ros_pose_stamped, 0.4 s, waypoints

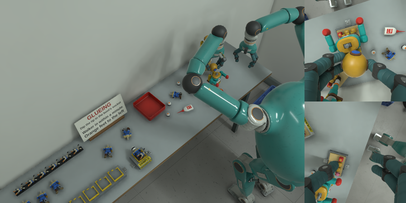R 397 -13 240, 0 -2 -100, -88 -47 1, 58, tips 0 -38 146, 12 37 146, -12 37 147. L 460 152 247, 0 0 -100, 18 98 0, 36, tips 0 27 145, 12 -25 147, -12 -26 147. Base. Camera -356 1027 1475, 52 -31 -80, -54 -84 -3
right_pose: {position: {x: 0.3969, y: -0.0129, z: 0.2402}, orientation: {x: 0.857, y: -0.516, z: 0.004, w: 0.007}}
right_gripper: {position: 0.0579}
right_thumb: {thumb_x: 0.0000, thumb_y: -0.0382, thumb_z: 0.1457}
right_index: {index_x: 0.0115, index_y: 0.0369, index_z: 0.1464}
right_middle: {middle_x: -0.0115, middle_y: 0.0368, middle_z: 0.1466}
left_pose: {position: {x: 0.4599, y: 0.1516, z: 0.2471}, orientation: {x: -0.092, y: -0.996, z: 0.001, w: 0.002}}
left_gripper: {position: 0.0360}
left_thumb: {thumb_x: 0.0000, thumb_y: 0.0275, thumb_z: 0.1454}
left_index: {index_x: 0.0115, index_y: -0.0252, index_z: 0.1466}
left_middle: {middle_x: -0.0115, middle_y: -0.0262, middle_z: 0.1469}
base: {forward: 0.0000, left: 0.0000, turn_left: 0.000}

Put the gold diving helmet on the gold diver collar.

right_pose: {position: {x: 0.3968, y: -0.0125, z: 0.2399}, orientation: {x: 0.857, y: -0.516, z: 0.004, w: 0.007}}
right_gripper: {position: 0.0584}
right_index: {index_x: 0.0115, index_y: 0.0365, index_z: 0.1464}
right_middle: {middle_x: -0.0115, middle_y: 0.0365, middle_z: 0.1469}
left_pose: {position: {x: 0.4594, y: 0.1471, z: 0.2431}, orientation: {x: -0.066, y: -0.998, z: 0.001, w: 0.002}}
left_gripper: {position: 0.0211}
left_thumb: {thumb_x: 0.0000, thumb_y: 0.0202, thumb_z: 0.1442}
left_index: {index_x: 0.0115, index_y: -0.0199, index_z: 0.1455}
left_middle: {middle_x: -0.0115, middle_y: -0.0200, middle_z: 0.1456}
base: {forward: 0.0001, left: 0.0001, turn_left: 0.000}
